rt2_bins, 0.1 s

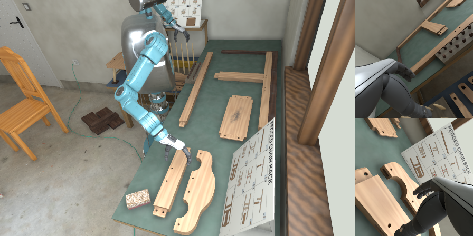R 31 -740 91, -10 -23 -97, 91 -41 0, 89, tips 16 -5 124, 21 98 125, 4 99 126. L 291 398 168, 0 0 -100, -91 42 0, 80, tips 15 0 124, 21 -95 125, 4 -95 125. Base. Camera 13 -1390 896, 6 76 -65, 97 -18 -13

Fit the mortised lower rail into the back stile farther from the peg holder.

0 121 121 122 128 128 124 19 128 128 128 128 128 128 128 128 128 128 128 128 128 128 128 44 128 128 128 128 128 128 128 128 128 128 128 128
